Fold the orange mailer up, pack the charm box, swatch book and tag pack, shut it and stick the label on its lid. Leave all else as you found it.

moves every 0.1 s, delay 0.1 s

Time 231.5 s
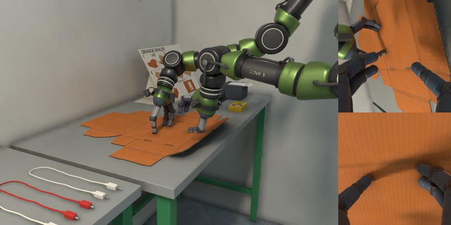C516 R492593525493600505549499587072t500455645i512543647m488545645e585515522 L515574489459563565532577445053t500536645i512466646m488466646e594527403

L535490525506487502500
L539506507504491501500
L538525493
L533537486
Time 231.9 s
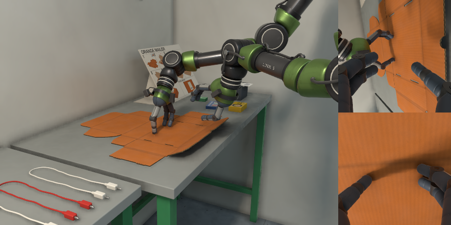C516 R492593525493600505549499587072t500455645i512543646m488545645e585515522 L527569499446558562537582456053t500536645i512466646m488466646e591527396

L524546487
L515547491
L498532501
L483512510501501501500
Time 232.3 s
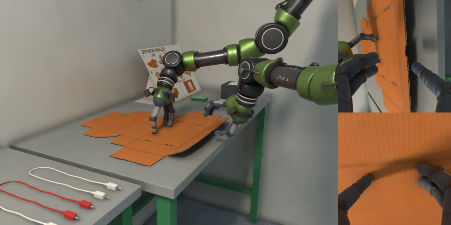C516 R492593525493600505549499587072t500455645i512543647m488545645e585515522 L536582494445557561538582457053t500536645i512466646m488466646e591525389

L474492516
L473482516
L473476516
L474475515
